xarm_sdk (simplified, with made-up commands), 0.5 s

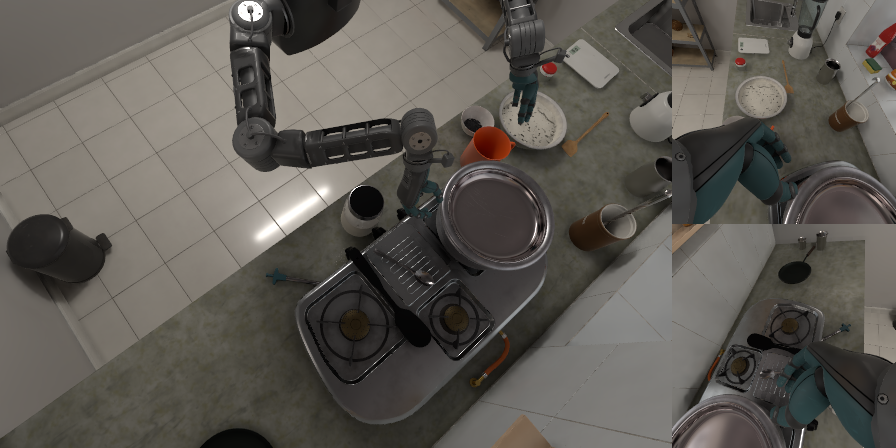R 664 -213 397, 57 46 -68, -2 -82 -57, 28, tips 15 25 125, 24 68 125, 7 68 125, -10 40 66. L 663 179 395, 56 -46 -69, 1 -83 56, 28, tips 15 -25 125, 24 -68 125, 6 -68 125, -10 -40 66. Base. Camera 704 -691 1256, -18 29 -94, 69 72 9
right.set_servo_cartesian([664.2, -212.5, 397.0, -140.1, -27.2, -22.1])
right.set_gripper_position(250)
right.move_thumb(15.1, 24.8, 124.5)
right.move_index(23.6, 68.1, 125.0)
right.move_middle(6.5, 68.1, 125.0)
right.move_ring(-9.8, 40.2, 65.7)
left.set_servo_cartesian([663.1, 179.2, 395.1, 140.8, -27.3, 21.2])
left.set_gripper_position(247)
left.move_thumb(15.1, -25.4, 124.6)
left.move_index(23.5, -68.3, 125.0)
left.move_middle(6.0, -68.4, 125.3)
left.move_ring(-10.1, -40.1, 65.9)
base.move(0.0, 0.0, 0.0)

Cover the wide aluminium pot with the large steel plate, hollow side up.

finish()
